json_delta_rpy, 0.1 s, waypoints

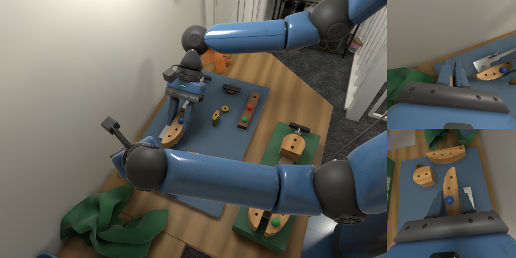R 570 115 74, 0 66 -75, 100 1 1, 35. L 630 254 110, 59 -38 -71, -54 -84 0, 13. Base. Camera 320 488 672, 28 -51 -82, -91 -40 -6

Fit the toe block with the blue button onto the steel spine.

{"right": {"position": {"x": -3.7, "y": -1.6, "z": 0.0}, "rotation": {"roll": 0.0, "pitch": 0.4, "yaw": -0.5}, "grip": 0.26}, "left": {"position": {"x": 1.3, "y": 0.2, "z": -1.0}}, "base": {"forward": 0.4, "left": 0.5, "turn_left": 0.1}}
